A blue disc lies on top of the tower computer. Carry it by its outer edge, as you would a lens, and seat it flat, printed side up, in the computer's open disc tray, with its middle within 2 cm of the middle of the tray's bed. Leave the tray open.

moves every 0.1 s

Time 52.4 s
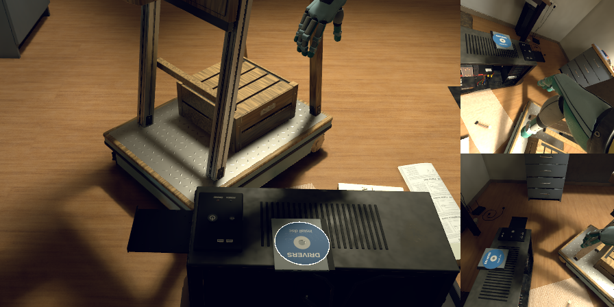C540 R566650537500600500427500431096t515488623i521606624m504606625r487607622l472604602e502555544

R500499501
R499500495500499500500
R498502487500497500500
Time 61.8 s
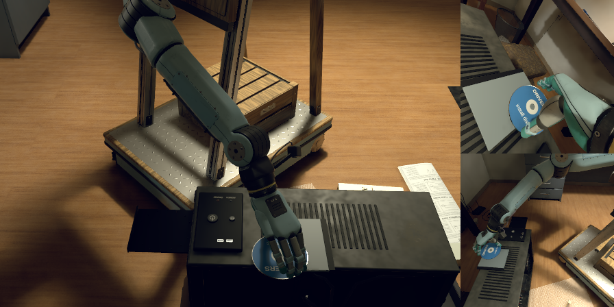C540 R534704415503600494553493415096t515488623i521606624m504606625r487607622l472604602e459618508

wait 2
Rt500499500i500502500
Rt500493497i500508496m500504498r500502499
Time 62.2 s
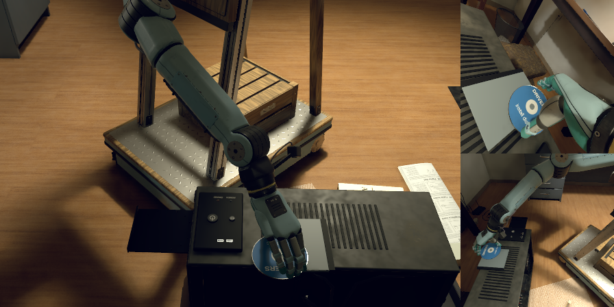C540 R534704414503600494553493415096t515487623i521606624m504606625r487607622l472604602e459618508

Rt500485492i500518489m500513492r500509495l500505497
Rt501480487i500521485m500516489r500517489l499509494
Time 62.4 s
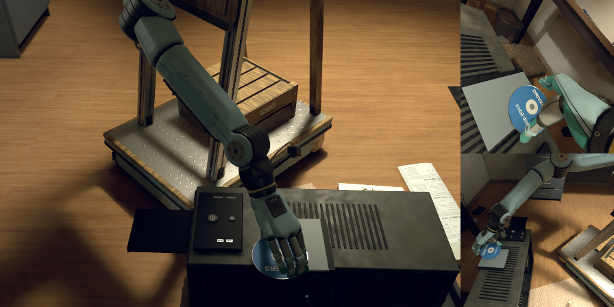C540 R534704414503600494553493415096t515481620i521612622m504611623r487609620l472605602e459618508

Rt500483487i500517487m500516488r500518487l498516486
Rt501489491i500510491m500512491l498516484
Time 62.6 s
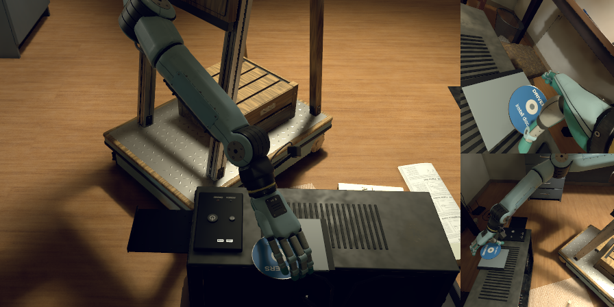C540 R534704414503600494553493415096t515468611i521626611m504622615r487622612l471612597e459618508

Rt500495495m500509493r500509493
Rt497499498m500505496r500505496
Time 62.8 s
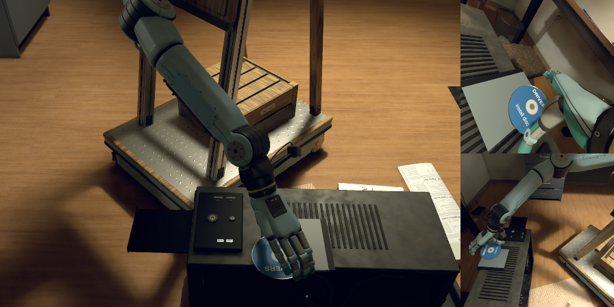C540 R534704414503600494553493415096t515464607i521630608m504629609r487629607l471621588e459618508

Rt497500499i500500499
R500500501t500503502i500494504m500495504r500495504l501495505
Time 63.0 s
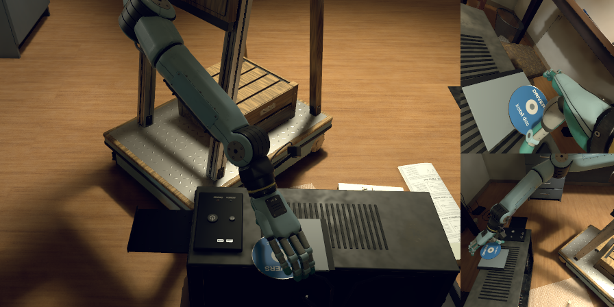C540 R534704414503600494553493415096t513464607i521630607m504630608r487630605l470622587e459618508

R500504501501500501500t502506506i500492506m500491508r500492506
R500508501502501503500t502510508i500490508m500489509r500495504l501495505
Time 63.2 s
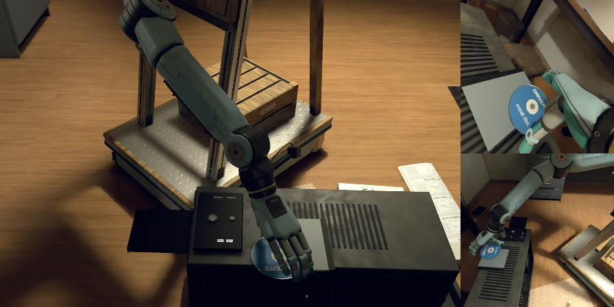C540 R534705414503600495553494415096t515468610i521624612m504624614r487625610l472615594e460619508

R500511501t501507505i500499500m500500499r500496503l500502498
R500512501502501504500t501514508i500494503m500497500r500496504l500501499
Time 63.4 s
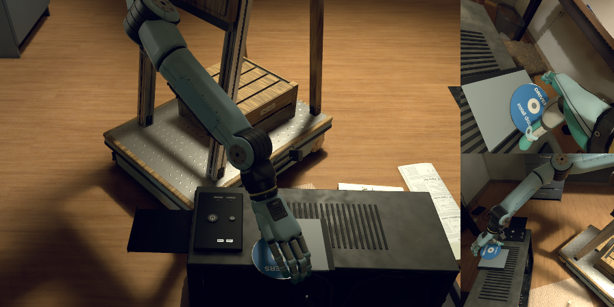C540 R534707415501600496552496415096t515473614i521622613m504622614r487623611l472615594e461621509

R500512501t500497498i500499501m500498501r500498502
R500508501501500503500t500499499r500497502
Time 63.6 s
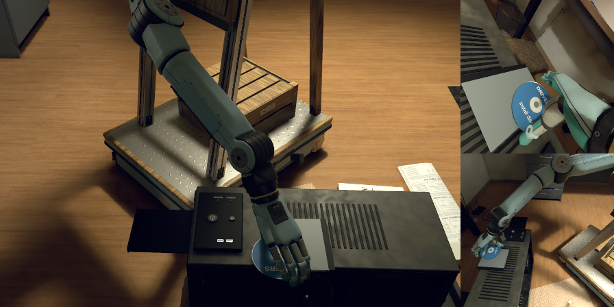C540 R534709415499600497552498415096t515476616i521619615m504620616r487621613l473614595e463623509

Rt500496498i500499502m500498503
R500501501
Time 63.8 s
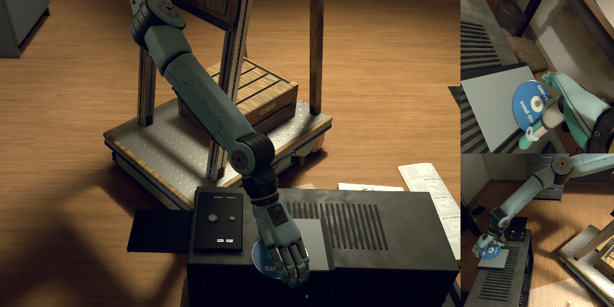C540 R534710415498600497552499415096t515474615i521619616m504619617r488620613l473614595e465624510

hold
Rt500501500
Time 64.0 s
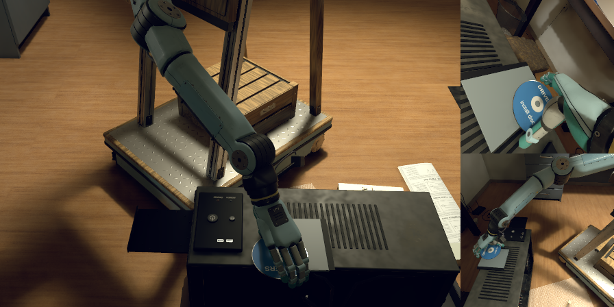C540 R534710415498600497552499415096t515474615i521618616m504619618r488620614l473614595e465624510

Rt500509504i500494503m500496501
Rt500501500i500501500m500500499
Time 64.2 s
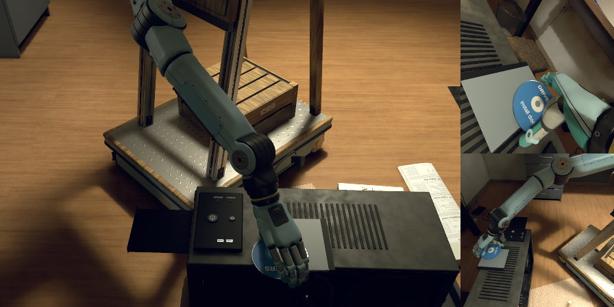C540 R534710415498600497552499415096t515478617i521616618m504617618r488620614l473614595e465624510

Ri500501500m500501500
Rt500499500i500499501m500498502r500497502l499497503
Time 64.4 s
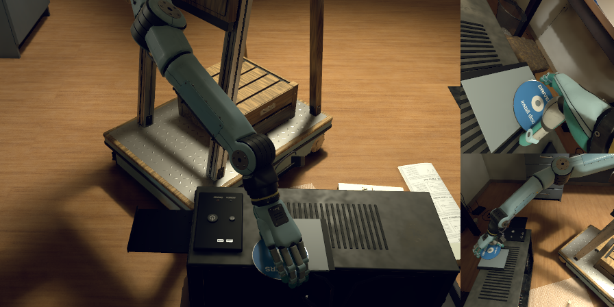C540 R534710415498600497552499415096t516477616i521618617m504619618r488620614l473614595e465624510

Rt500503502i500494504m500496503r500496503l499495504
Ri500493504m500495504r500496503
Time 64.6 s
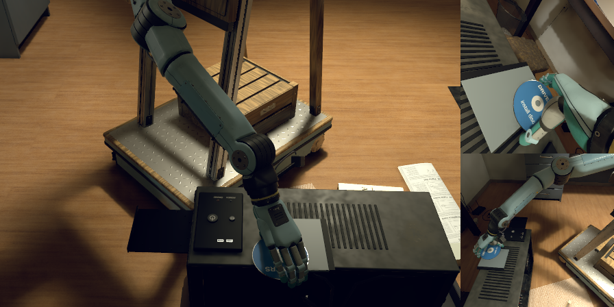C540 R534710415498600497552499415096t515479617i521614620m504615620r488617616l472610599e465624510

Rt500503502i500495503m500495503r500496503l500497502
Rr500495503
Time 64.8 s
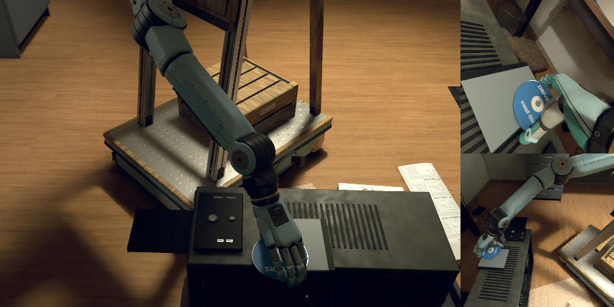C540 R534710415498600497552499415096t515479618i521612621m504613622r488615617l472607601e465624510

Rt500499500m500500499r500493504l500499501
Rt500499499r500494503l499499501
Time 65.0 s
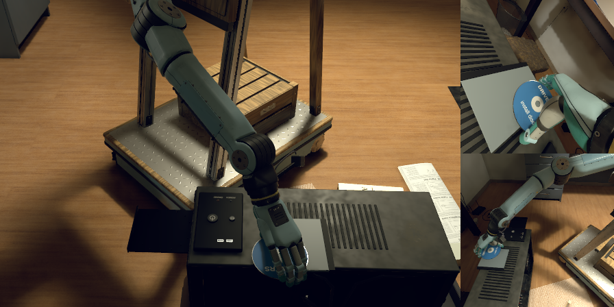C540 R534710415498600497552499415096t515479618i521612621m504612622r488610620l472606601e465624510

Rt500502501i500495502m500499501r500494503l499498501
Rt500504501i500496502r500495501
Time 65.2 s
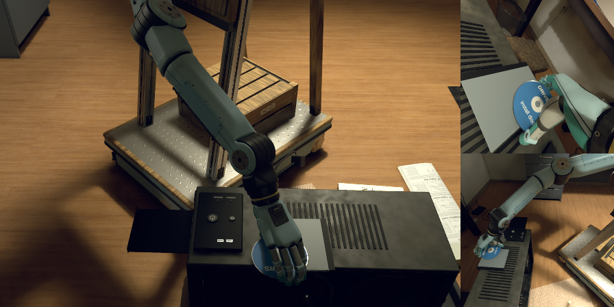C540 R534710415498600497552499415096t515479618i521611622m504612622r488607621l472604602e465624510

Rl500498501
Rt500502500
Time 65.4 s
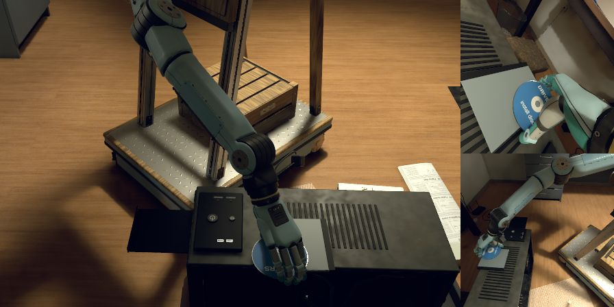C540 R534710415498600497552499415096t516480618i521611622m504611623r487606621l472603603e465624510

hold
R500498501
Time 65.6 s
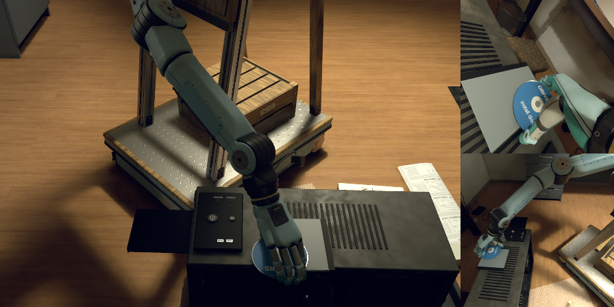C540 R534710415498600497552499415096t516480618i521611622m504611623r487606621l472603603e465624510

R500493501
R499487501
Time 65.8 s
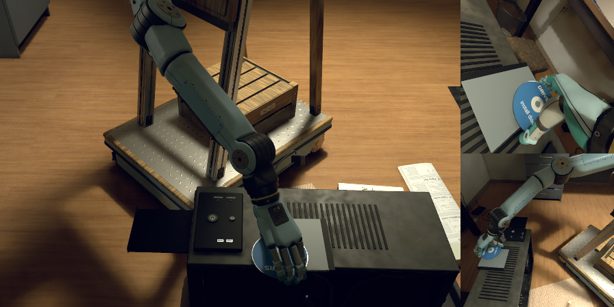C540 R534710415498600497552499415096t516480618i521611622m504611623r487606621l472603603e465624510

R495478502500502500500
R489472504500504500500
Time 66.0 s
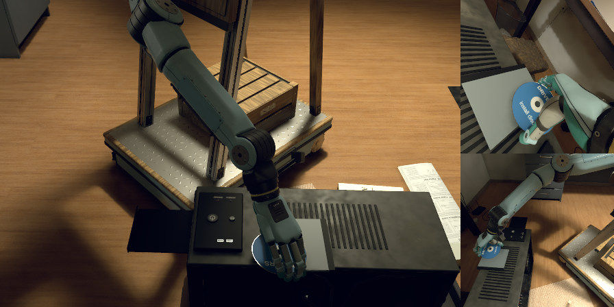C540 R534707415498600497552499414096t516480618i521610622m504611623r487606621l472603603e463622509

R476471509500507500500
R464475515500510500500
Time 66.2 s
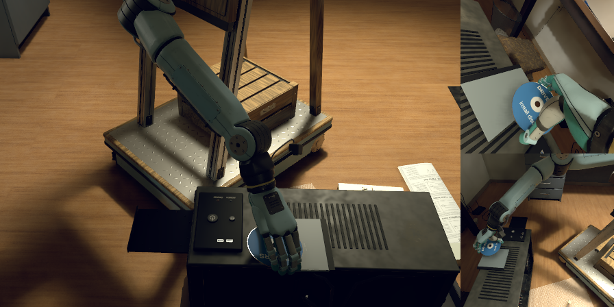C540 R530702416498600497548499412096t516480618i521610622m504611623r487606621l472603603e459615508

R450484520500514500500
R443491523500516500500
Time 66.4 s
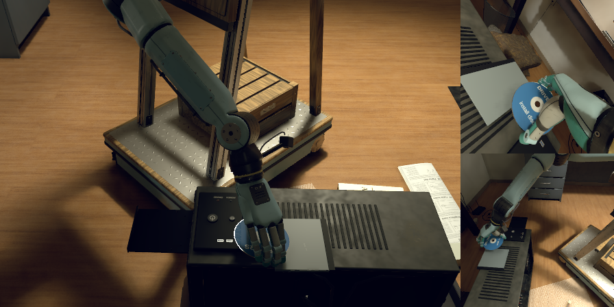C540 R524699418497600497543498410096t516480618i521610622m504611623r487606621l472603603e453605507

R437497525501519500500
R434500526501521500500
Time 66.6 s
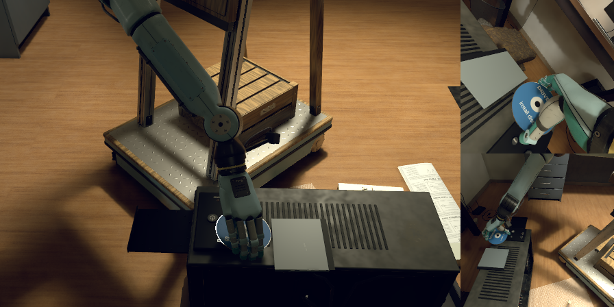C540 R512699423497600497531498405096t516480618i521610622m504611623r487606621l472603603e447597507

R432501527501522500500t499502502
R432501527500523500500
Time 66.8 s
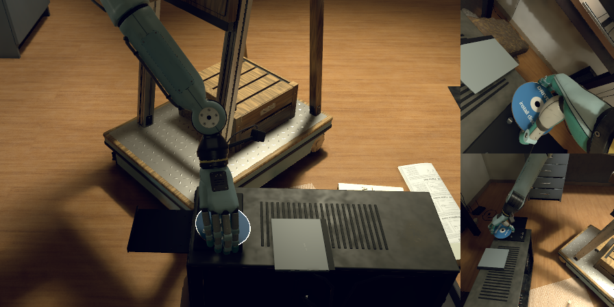C540 R501700427497600498519499402096t515480619i521610622m504611623r487606621l472603603e441591507

R433501526500522500500
R435501525500521500500
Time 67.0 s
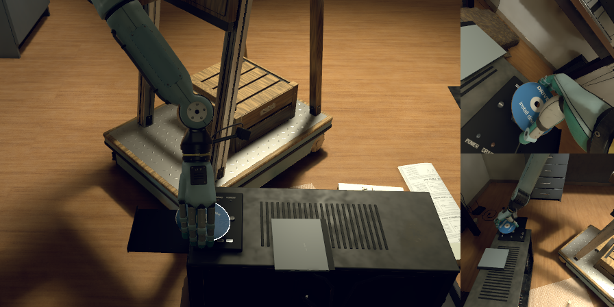C540 R490700432497600498507498400096t515480619i521610622m504611623r487606621l472603603e435587509

R436503524501520500500
R439505523501518500500t499501500
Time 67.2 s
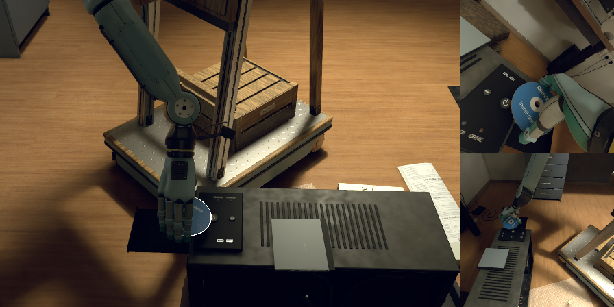C540 R479701436497600499496499400096t515480619i521610622m504611623r487606621l472603603e429584510

R447510521500515501500
R458516517500511501500e475505503
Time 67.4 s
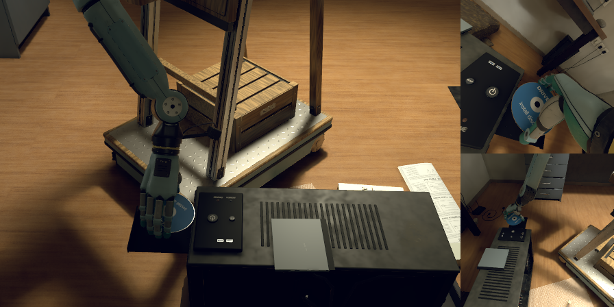C540 R471702439497600499487498401096t515479619i521610622m504611623r487606621l472603603e423582511

R473519512
R485519507t500502500
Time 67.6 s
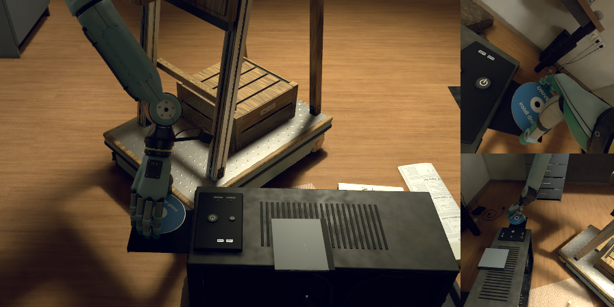C540 R466706441497600499484499401096t515479619i521610622m504611623r487606621l472603603e420584511

R495513504500501500500
hold
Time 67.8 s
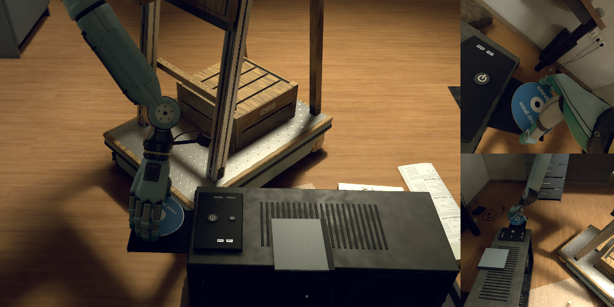C540 R466708441497600499484499401096t515479618i521610622m504611623r487606621l472603603e419586511

Rt500502501
R500499500
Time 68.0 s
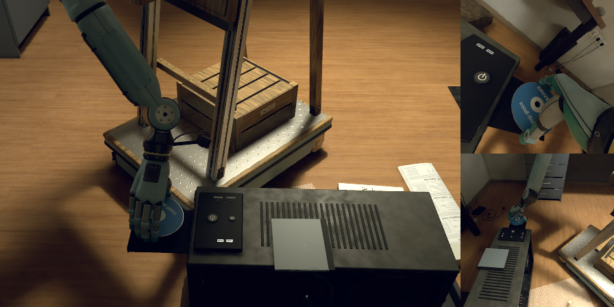C540 R465709441497600499483499401096t515479618i521610622m504611623r487606621l472603603e419587511

hold
hold
hold
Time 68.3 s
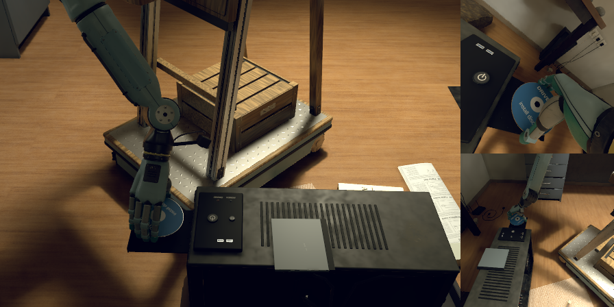C540 R466709441497600499483499401096t515480619i521610622m504611623r487606621l472603603e419587511

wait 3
R500499501
R501502501500500498500
R502504501499500497500
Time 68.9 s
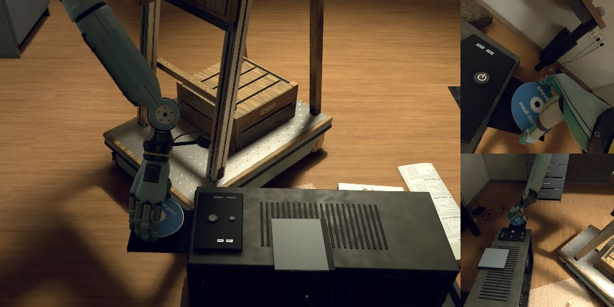C540 R466709441497600499484499401096t515480619i521610622m504611623r487606621l472603603e419587511

R502505500499500495500
R503505500498500494500
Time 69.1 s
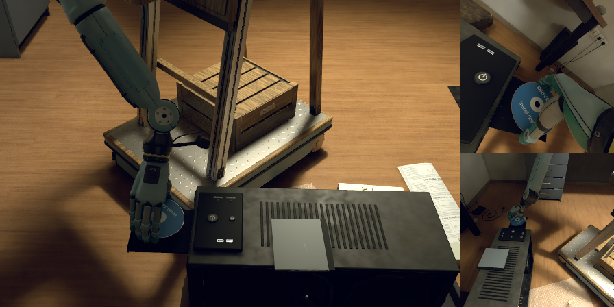C540 R466710441499600499483499401096t515480619i521610622m504611623r487606621l472603603e418588511

R503505500498500494500
R503506501498500494500
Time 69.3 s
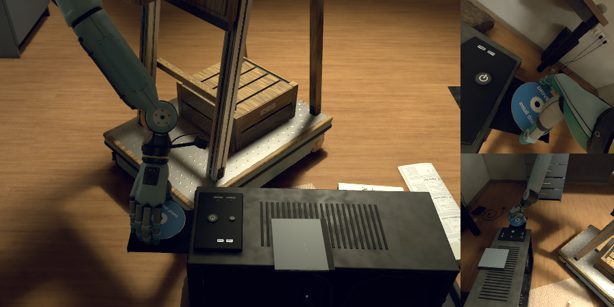C540 R466711441502600498483498401096t515480619i521610622m504611623r487606621l472603603e416590511

R502505501498500494500
R502505501498500493500
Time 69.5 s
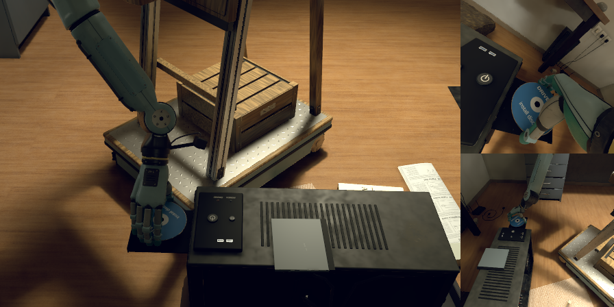C540 R467712441506600497483498401096t515480619i521610622m504611623r487606621l472603603e414592511

R503506501498500494500
R503506500499500494500
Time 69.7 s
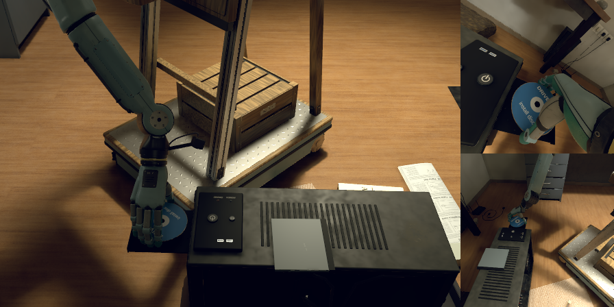C540 R468713441510599496483497401096t515480619i521610622m504611623r487606621l472603603e412594511

R502506500499500495500
R501506500
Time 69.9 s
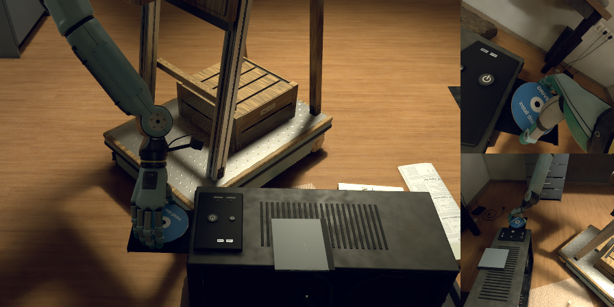C540 R468714441513599495483497401096t515480619i521610622m504611623r487606621l472603603e411595511

R501505501499500498500
R501504501
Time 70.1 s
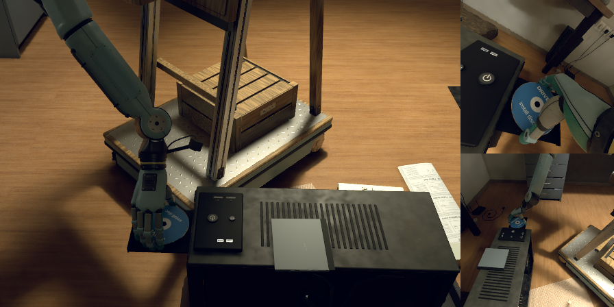C540 R468716441514599495483497401096t515480619i521610622m504611623r487606621l472603603e410597511

R500503500
R500502500
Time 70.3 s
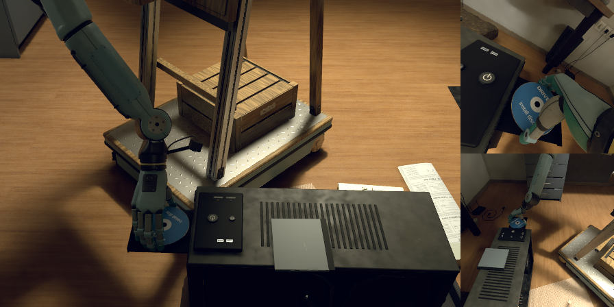C540 R468716441514599495483497401096t515480619i521610622m504611623r487606621l472603603e410598511

R500501501
hold
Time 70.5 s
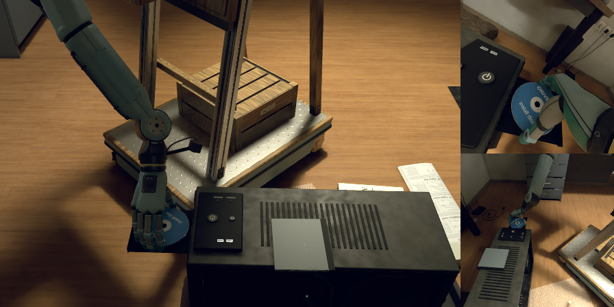C540 R468717441514599494483497401096t515480619i521610622m504611623r487606621l472603603e410598511

hold
hold
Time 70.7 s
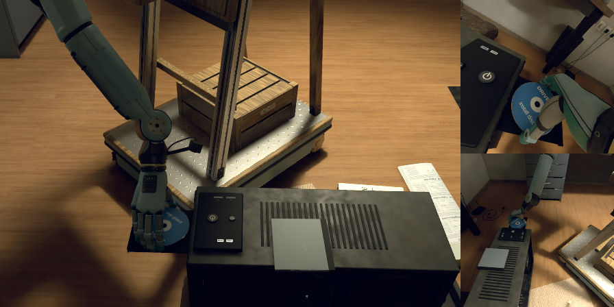C540 R468717441514599494483497401096t515480619i521610622m504611623r487606621l472603603e410598511

Ri500498501
Rt500501500i500499500r500499500
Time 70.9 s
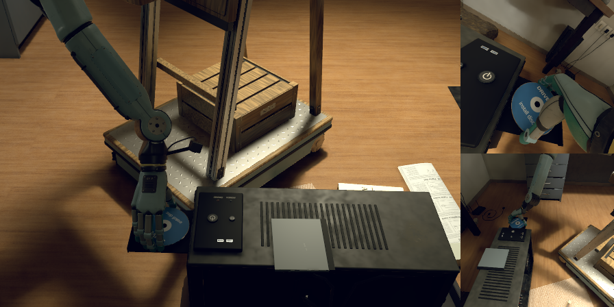C540 R468717441514599494483497401096t515480619i521610622m504611623r487606621l472603603e410598511

Rt500499500i500500499r500501500
Rt500499499i500501499m500501499l500501499
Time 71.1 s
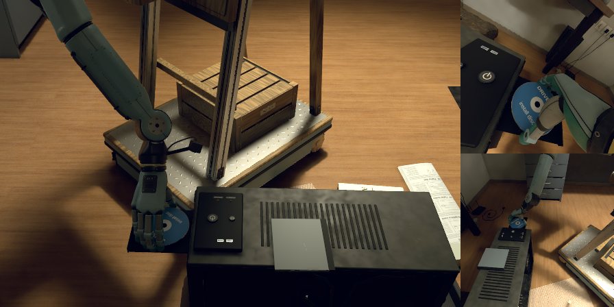C540 R468717441514599495483497401096t516478618i521610622m504611623r487606621l472603603e410598511

Rt500499499m500502499r500502500l500502499
Rt500499499i500502499
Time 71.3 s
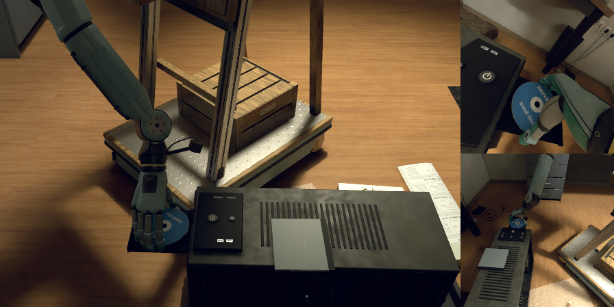C540 R468717441514599495483497401096t516478618i521611621m504612622r487607621l472604602e410598511

Rt500497498i500503498m500504498r500503499l500504498
Rt499495497i500508495m500507496r500508496l500510493
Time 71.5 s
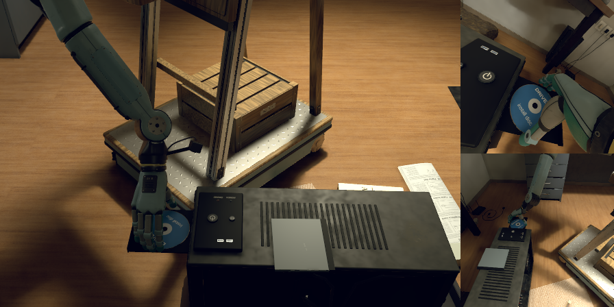C540 R468717441514599494483497401096t516476617i521613620m504614621r487609620l472606601e410598511

Rt497497498m500506496r500510494
Rt500499499r500509494l500507494
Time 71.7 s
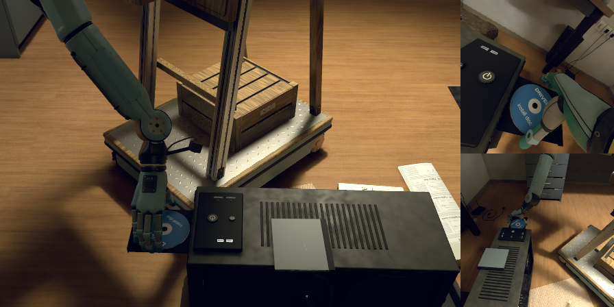C540 R468717441514599495483497401096t514474615i521618617m504618618r487616616l472613596e410598511

R500499500t500501501i500501499l500504497
hold
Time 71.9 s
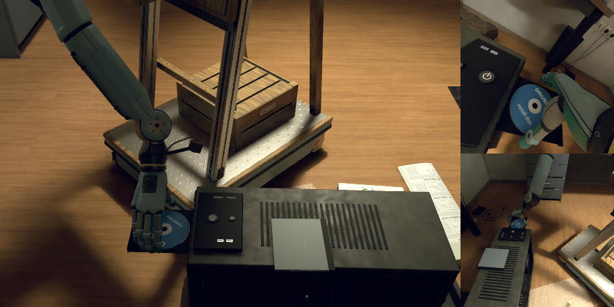C540 R468717441514599494483497401096t515475616i521619616m504619618r487619614l472614595e410598511

hold
hold
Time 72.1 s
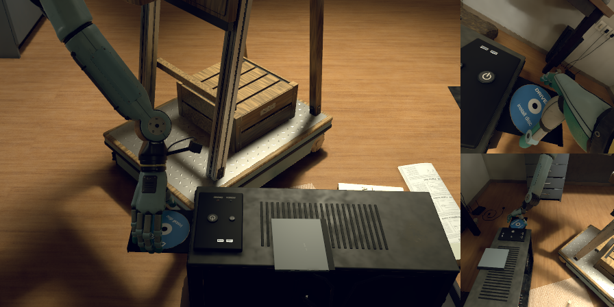C540 R468717441514599494483497401096t515475616i521618616m504619618r487619614l472616594e410598511

R500492501
R500484501
